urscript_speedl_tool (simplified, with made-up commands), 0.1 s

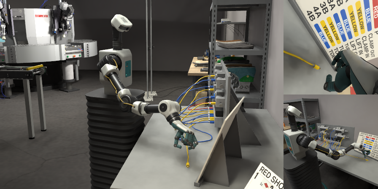R 193 571 1310, -15 89 -43, 91 -5 -41, 18, tips 17 24 106, 17 71 107, 6 43 75, -10 40 66, -21 39 60. Base. Camera 651, 0 22 97, 100 1 0

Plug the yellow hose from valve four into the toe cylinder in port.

speedl(in_tool([-0.005, 0.034, 0.024, -0.13, -0.51, -0.34]), a=5)
rq_move(208)
set_thumb([0.000, 0.000, 0.000])
set_index([0.003, -0.014, -0.001])
set_middle([0.000, 0.000, 0.000])
set_ring([0.000, 0.000, 0.000])
set_little([0.000, 0.000, 0.000])
set_base([0.000, 0.000, 0.00])
